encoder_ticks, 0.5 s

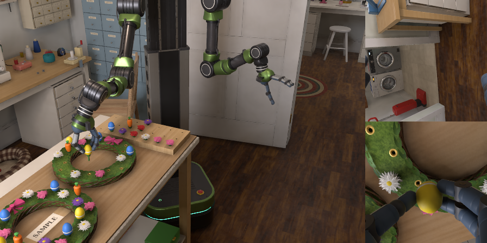R joints 25 34 75 -24 -77 -143, 636 -523 1006, -1 1 -100, -46 89 1, 23, tips 0 -18 145, 12 21 146, -12 22 147. L joints 30 -8 132 0 -108 0, 459 437 1048, 71 41 -56, -49 -28 -83, 126, tips 0 75 145, 12 -74 147, -12 -74 147. Torso joints 706. Base. Camera 1951 -511 1795, -85 25 -47, 28 96 0
2329,2433,2899,1776,1171,419,23,0,-18,145,12,21,146,-12,22,147,2389,1957,3552,2049,815,2049,126,0,75,145,12,-74,147,-12,-74,147,706,0,0,2048

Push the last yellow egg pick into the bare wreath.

2326,2473,2804,1785,1241,421,8,0,-7,141,12,11,143,-12,12,144,2390,1957,3552,2049,815,2049,126,0,75,145,12,-74,147,-12,-74,147,706,0,0,2048
